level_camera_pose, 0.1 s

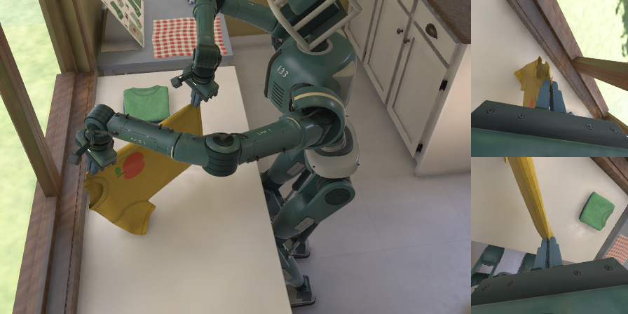R -124 983 1180, -21 96 20, -69 -29 67, 3. L -387 983 899, -31 94 11, -69 -30 66, 4. Base. Camera 2053, 0 72 69, 100 0 0
R469746545479596520431471567003 L403746475469594511431470566004 B500500500

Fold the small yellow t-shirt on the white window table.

R460741549474594520425467557001 L403741471464593509425466556001
